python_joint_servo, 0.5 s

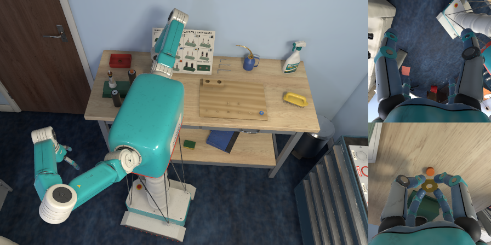R joints 24 116 -85 124 79 -27 -68, 153 -554 73, 0 0 -100, -1 100 0, 26, tips 0 -19 123, 20 0 123, 0 20 123, -20 0 123. L joints 149 91 -128 133 -57 80 -35, 291 307 392, 0 1 -100, 1 -100 -1, 126, tips 0 73 123, 73 0 123, 0 -73 123, -73 0 123. Torso joints 598. Base. Camera -327 734 1552, 12 -55 -83, -97 -26 3
right.servo_j([0.416, 2.020, -1.492, 2.161, 1.383, -0.471, -1.195])
right.gripper.move(0.026)
right.move_thumb(0.000, -0.019, 0.123)
right.move_index(0.020, 0.000, 0.123)
right.move_middle(0.000, 0.020, 0.123)
right.move_ring(-0.020, 0.000, 0.123)
left.servo_j([2.599, 1.583, -2.236, 2.322, -0.993, 1.400, -0.607])
left.gripper.move(0.126)
left.move_thumb(0.000, 0.073, 0.123)
left.move_index(0.073, 0.000, 0.123)
left.move_middle(0.000, -0.073, 0.123)
left.move_ring(-0.073, 0.000, 0.123)
torso.move(0.598)
base.move(0.000, 0.000, 0.000)

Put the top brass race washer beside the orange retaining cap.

right.servo_j([0.405, 1.987, -1.497, 2.146, 1.326, -0.463, -1.143])
right.gripper.move(0.011)
right.move_thumb(0.000, -0.018, 0.123)
right.move_index(0.018, 0.000, 0.122)
right.move_middle(0.000, 0.018, 0.122)
right.move_ring(-0.018, 0.000, 0.122)
